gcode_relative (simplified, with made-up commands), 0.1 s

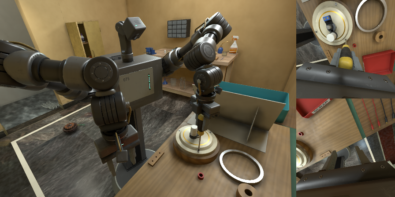R 491 -271 248, 0 0 -100, 0 -100 0, 56. L 509 76 237, 0 0 -100, 98 -21 0, 29. Base. Camera 787 -345 634, -75 46 -48, 56 83 -7

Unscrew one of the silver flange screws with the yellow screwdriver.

T2 G91 G1 X-0.3 Y0.6 Z0.2 A0.3 B0.0 C-12.8 S0.0
